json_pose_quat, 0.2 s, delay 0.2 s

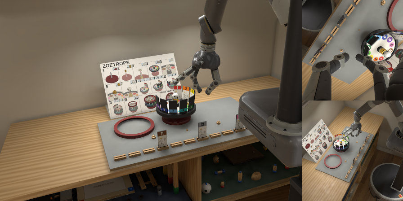R 525 143 963, 7 7 -100, 69 72 10, 17, tips 0 -22 176, 30 125 156, 0 19 178, -30 125 157. Base. Camera -548 529 1414, 91 -13 -40, -17 -98 -7
{"arm": {"position": [0.525, 0.143, 0.963], "rotation": [0.021, 0.375, 0.926, 0.044], "gripper": 0.017, "thumb": [0.000, -0.022, 0.176], "index": [0.030, 0.125, 0.156], "middle": [0.000, 0.019, 0.178], "ring": [-0.030, 0.125, 0.157]}, "base": [0.000, 0.000, 0.000]}

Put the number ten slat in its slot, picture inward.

{"arm": {"position": [0.468, 0.048, 0.962], "rotation": [0.031, 0.576, 0.816, 0.042], "thumb": [0.000, -0.021, 0.176]}}
